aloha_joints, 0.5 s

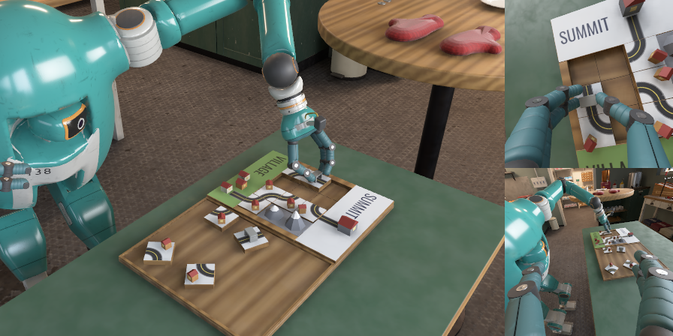R joints 55 56 18 120 128 -87 63, 384 -158 275, -10 94 -34, 99 9 -5, 126, tips 0 -75 146, 12 74 147, -12 74 147. L joints 102 111 -89 126 -111 53 -47, 482 429 43, 43 11 -90, -8 -98 -16, 19, tips 0 18 145, 12 -17 146, -12 -20 147. Torso joints 364. Base. Camera 1112 -282 679, -64 53 -55, 64 77 1
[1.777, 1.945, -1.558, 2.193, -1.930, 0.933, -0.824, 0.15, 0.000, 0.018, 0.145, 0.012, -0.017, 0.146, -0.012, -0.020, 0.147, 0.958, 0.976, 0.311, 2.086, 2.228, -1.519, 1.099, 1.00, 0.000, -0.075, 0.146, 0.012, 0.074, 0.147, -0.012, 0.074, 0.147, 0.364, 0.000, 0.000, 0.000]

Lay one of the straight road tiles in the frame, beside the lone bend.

[1.775, 1.943, -1.559, 2.193, -1.934, 0.932, -0.821, 0.18, 0.000, 0.021, 0.145, 0.012, -0.019, 0.146, -0.012, -0.022, 0.147, 0.959, 0.976, 0.310, 2.086, 2.228, -1.519, 1.099, 1.00, 0.000, -0.075, 0.146, 0.012, 0.074, 0.147, -0.012, 0.074, 0.147, 0.364, 0.000, 0.000, 0.000]
